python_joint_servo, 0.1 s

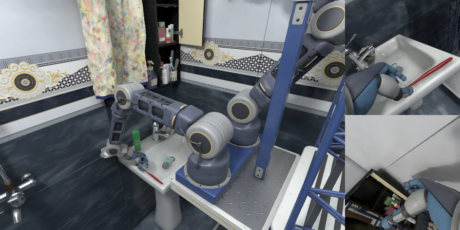R joints -4 -39 -29 98 2 38 82, 446 -339 1690, 93 36 -1, 34 -90 -25, 81, tips 13 -10 103, 18 89 104, 3 90 105, -11 90 102. L joints 4 76 -8 86 -130 -59 48, 607 108 827, -39 0 -92, 0 100 0, 11, tips 13 -23 104, 13 -56 106, 5 -37 62, -9 -34 55. Torso joints 694. Camera -48 578 1572, 60 -65 -47, -75 -67 -2
right.servo_j([-0.068, -0.684, -0.506, 1.704, 0.030, 0.664, 1.427])
right.gripper.move(0.081)
right.move_thumb(0.013, -0.010, 0.103)
right.move_index(0.018, 0.089, 0.104)
right.move_middle(0.003, 0.090, 0.105)
right.move_ring(-0.011, 0.090, 0.102)
left.servo_j([0.064, 1.328, -0.134, 1.494, -2.266, -1.037, 0.844])
left.gripper.move(0.011)
left.move_thumb(0.013, -0.023, 0.104)
left.move_index(0.013, -0.056, 0.106)
left.move_middle(0.005, -0.037, 0.062)
left.move_ring(-0.009, -0.034, 0.055)
torso.move(0.694)

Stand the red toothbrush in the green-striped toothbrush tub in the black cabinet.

right.servo_j([-0.068, -0.685, -0.506, 1.704, 0.030, 0.664, 1.427])
left.servo_j([0.048, 1.380, -0.153, 1.412, -2.306, -1.109, 0.894])
left.move_thumb(0.012, -0.022, 0.105)
left.move_index(0.013, -0.056, 0.105)
